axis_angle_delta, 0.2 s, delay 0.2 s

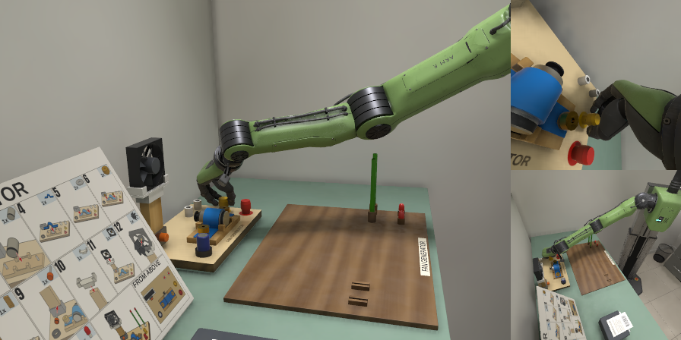R 353 -738 54, -49 -17 -85, 32 -95 0, 25, tips 15 26 125, 24 67 126, 6 65 125, -10 40 66. Base. Camera 998 148 428, -62 -74 -27, -76 65 -3

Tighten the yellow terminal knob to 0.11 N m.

position: 0.0 -0.1 0.0; rotation: 0.13 -0.45 -0.88 5.1; gripper: 0.4; thumb: 0.1 0.6 -0.1; index: -0.1 -0.6 -0.1; middle: 0.0 -0.4 -0.1; ring: 0.0 0.0 0.0
base: 0.0 0.0 0.0
